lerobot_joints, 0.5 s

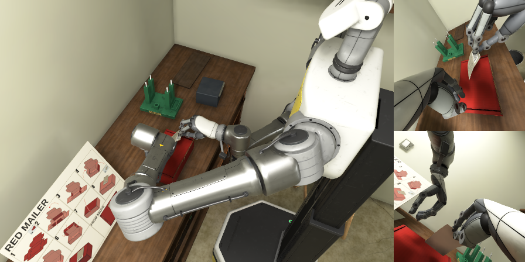R joints 0 13 -57 104 -74 -56 81, 496 -1 999, 73 2 -68, 68 5 73, 0, tips 17 43 133, 27 54 134, 4 54 134, -11 46 60. L joints 63 53 -92 113 54 -41 26, 558 125 959, -10 16 -98, -50 84 19, 10, tips 16 -38 134, 25 -64 136, 7 -63 136, -11 -65 131. Torso joints 901. Base. Camera 152 711 2014, 23 -57 -79, -92 -40 2
{"right_j1.pos": -0.3, "right_j2.pos": 12.7, "right_j3.pos": -56.9, "right_j4.pos": 103.8, "right_j5.pos": -74.2, "right_j6.pos": -55.6, "right_j7.pos": 81.1, "right_grip.pos": 0, "right_thumb_x.pos": 17.4, "right_thumb_y.pos": 43.1, "right_thumb_z.pos": 133.1, "right_index_x.pos": 27.1, "right_index_y.pos": 53.7, "right_index_z.pos": 134.3, "right_middle_x.pos": 4.0, "right_middle_y.pos": 53.8, "right_middle_z.pos": 134.2, "right_ring_x.pos": -10.7, "right_ring_y.pos": 46.3, "right_ring_z.pos": 60.5, "left_j1.pos": 63.1, "left_j2.pos": 52.7, "left_j3.pos": -91.8, "left_j4.pos": 112.5, "left_j5.pos": 54.0, "left_j6.pos": -41.4, "left_j7.pos": 26.5, "left_grip.pos": 9, "left_thumb_x.pos": 16.4, "left_thumb_y.pos": -37.5, "left_thumb_z.pos": 134.4, "left_index_x.pos": 24.7, "left_index_y.pos": -63.7, "left_index_z.pos": 135.8, "left_middle_x.pos": 6.6, "left_middle_y.pos": -63.4, "left_middle_z.pos": 135.6, "left_ring_x.pos": -11.1, "left_ring_y.pos": -64.5, "left_ring_z.pos": 131.3, "t1.pos": 900.9, "forward.pos": 0.0, "left.pos": 0.0, "turn_left.pos": 0.0}

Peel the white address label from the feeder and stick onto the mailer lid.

{"right_j1.pos": 6.9, "right_j2.pos": 11.5, "right_j3.pos": -61.3, "right_j4.pos": 77.8, "right_j5.pos": -108.0, "right_j6.pos": -69.2, "right_j7.pos": 119.8, "right_grip.pos": 0, "right_thumb_x.pos": 11.0, "right_thumb_y.pos": 68.8, "right_thumb_z.pos": 121.0, "right_index_x.pos": 22.0, "right_index_y.pos": 41.3, "right_index_z.pos": 128.3, "right_middle_x.pos": 5.2, "right_middle_y.pos": 43.5, "right_middle_z.pos": 128.3, "right_ring_x.pos": -10.7, "right_ring_y.pos": 45.6, "right_ring_z.pos": 60.9, "left_j1.pos": 63.0, "left_j2.pos": 52.7, "left_j3.pos": -91.8, "left_j4.pos": 112.6, "left_j5.pos": 53.8, "left_j6.pos": -41.4, "left_j7.pos": 26.6, "left_grip.pos": 10, "left_thumb_x.pos": 16.2, "left_thumb_y.pos": -37.3, "left_thumb_z.pos": 134.4, "left_index_x.pos": 24.7, "left_index_y.pos": -63.9, "left_index_z.pos": 135.8, "left_middle_x.pos": 6.6, "left_middle_y.pos": -63.3, "left_middle_z.pos": 135.7, "left_ring_x.pos": -11.1, "left_ring_y.pos": -64.6, "left_ring_z.pos": 131.3, "t1.pos": 901.5, "forward.pos": -0.2, "left.pos": 0.0, "turn_left.pos": 0.0}
